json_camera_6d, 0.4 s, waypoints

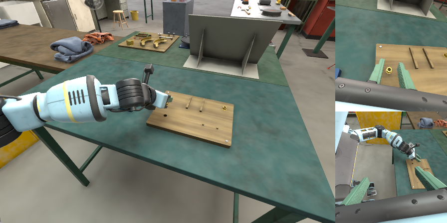R 209 -46 87, -76 21 62, 25 -78 57, 110. L -8 -55 600, 45 -4 89, 84 37 -41, 32. Camera 422, 0 -74 -68
{"right": {"position": [0.209, -0.046, 0.087], "rotation": [-0.605, -0.584, -0.541, 0.251, -0.785, 0.567], "gripper": 0.110}, "left": {"position": [-0.008, -0.055, 0.600], "rotation": [0.313, -0.929, -0.199, 0.836, 0.369, -0.407], "gripper": 0.032}}

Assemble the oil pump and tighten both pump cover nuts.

{"right": {"position": [0.209, -0.046, 0.087], "rotation": [-0.605, -0.584, -0.541, 0.251, -0.785, 0.567], "gripper": 0.110}, "left": {"position": [-0.008, -0.051, 0.604], "rotation": [0.314, -0.928, -0.199, 0.836, 0.370, -0.406], "gripper": 0.032}}
